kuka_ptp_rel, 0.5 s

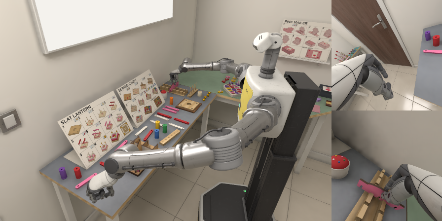R joints 16 76 -21 73 67 -45 20, 583 -765 878, 0 0 -100, 93 -37 0, 0, tips 17 41 134, 18 56 135, 7 47 76, -11 43 67. L joints 81 81 -98 72 -96 41 -137, 703 547 973, 0 0 -100, -90 -43 0, 6, tips 17 -34 123, 18 -67 124, 7 -47 80, -11 -43 71. Torso joints 728. Base. Camera 384 1064 1720, 12 -84 -52, -99 -16 2

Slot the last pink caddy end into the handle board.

R: PTP_REL {A1 0.31, A2 3.38, A3 1.69, A4 2.47, A5 2.27, A6 -3.10, A7 0.44}
R: SET_thumb({thumb_x 0.1, thumb_y 0.6, thumb_z -1.1})
R: SET_middle({middle_x 0.0, middle_y 0.1, middle_z -4.1})
R: SET_ring({ring_x 0.0, ring_y 1.4, ring_z -4.9})
L: GRIP(6.3)
